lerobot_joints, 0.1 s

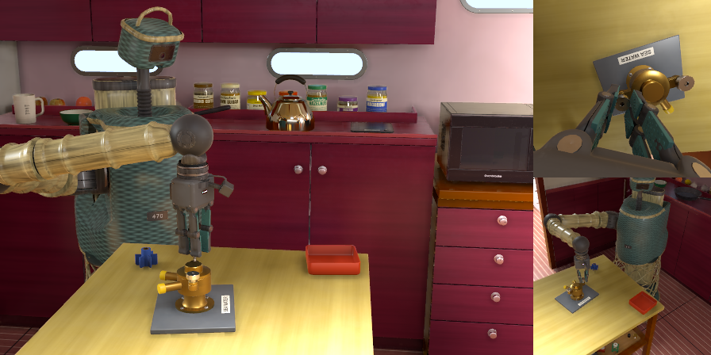R joints 106 27 93 87 104 101 -160, 784 -25 124, 0 0 -100, 67 -75 0, 21. Torso joints 400. Base. Camera 2112 -328 610, -92 32 -24, 33 94 0
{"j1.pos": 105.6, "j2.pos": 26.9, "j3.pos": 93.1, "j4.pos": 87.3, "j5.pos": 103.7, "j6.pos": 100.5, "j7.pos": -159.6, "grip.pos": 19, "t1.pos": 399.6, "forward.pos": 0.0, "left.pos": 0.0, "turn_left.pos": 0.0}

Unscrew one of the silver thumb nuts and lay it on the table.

{"j1.pos": 106.5, "j2.pos": 26.2, "j3.pos": 92.8, "j4.pos": 86.8, "j5.pos": 104.5, "j6.pos": 100.7, "j7.pos": -153.4, "grip.pos": 12, "t1.pos": 399.7, "forward.pos": 0.0, "left.pos": 0.0, "turn_left.pos": 0.0}
